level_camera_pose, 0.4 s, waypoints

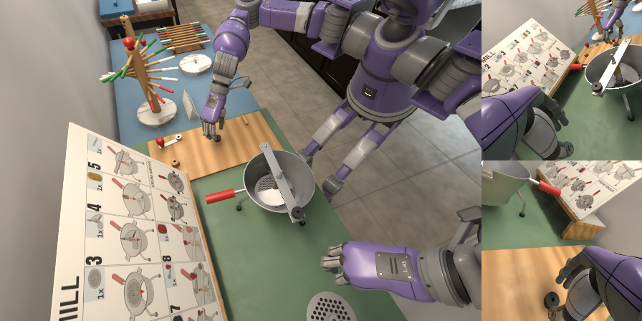R -83 591 528, 0 100 0, -48 0 -88, 37, tips 15 20 125, 24 73 126, 7 73 125, -10 41 66. L 195 440 64, 0 100 0, 97 0 -24, 26, tips 15 -27 125, 23 -67 126, 6 -67 125, -10 -40 66. Base. Camera 1448, 0 83 56, 100 0 0
R479648382500600500452500412037t500500500i500500500m500500500r500500500 L549610266500600500597500476026t500500500i500500500m500500500r500500500 B500500500

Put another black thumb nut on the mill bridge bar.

R479655382500600500452500412038r500500499 Lr500500499
